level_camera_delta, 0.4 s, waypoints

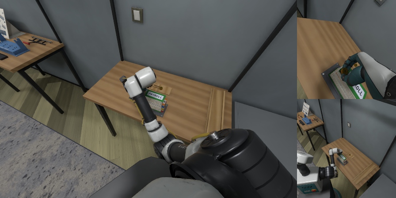R -24 521 487, 0 100 -1, -2 1 100, 17, tips 16 31 124, 24 64 125, 6 64 125, -10 43 56, -22 42 51. Base. Head -34 49. Camera 660, 1 77 64, 100 -1 0

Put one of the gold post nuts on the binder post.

R498502500500574499486t500502499i499500500m500500500r500499500l501500500 B500500501 E500500
